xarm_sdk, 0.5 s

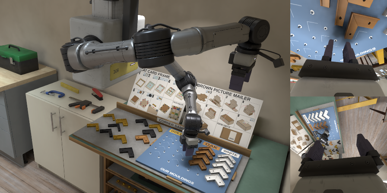R 584 -35 589, 0 0 -100, 0 -100 0, 94. L 380 170 85, 0 1 -100, 71 -71 0, 30. Base. Camera 732 -906 902, -46 78 -43, 84 53 7
right.set_servo_cartesian([583.6, -35.2, 588.6, -180.0, 0.0, 0.0])
right.set_gripper_position(850)
left.set_servo_cartesian([379.8, 169.8, 84.7, -179.8, -0.5, 45.0])
left.set_gripper_position(271)
base.move(0.0, 0.0, 0.0)

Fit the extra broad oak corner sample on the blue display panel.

right.set_servo_cartesian([583.6, -35.4, 588.5, -180.0, 0.0, 0.0])
left.set_servo_cartesian([263.1, 178.7, 85.9, -179.6, -0.4, 44.9])
left.set_gripper_position(364)
